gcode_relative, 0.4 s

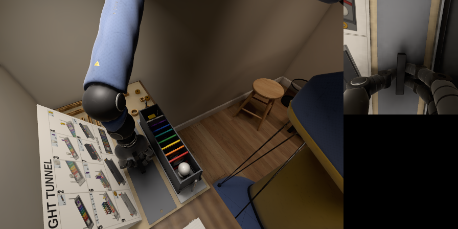R 643 -175 40, -3 -2 -100, -93 -37 4, 12, tips 0 -18 176, 15 16 178, -15 17 177. Base. Camera 549 94 663, -9 -62 -78, -99 13 1

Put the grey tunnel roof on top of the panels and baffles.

G91 G1 X-2.3 Y-2.6 Z66.7 A0.0 B0.0 C0.0 S0.4
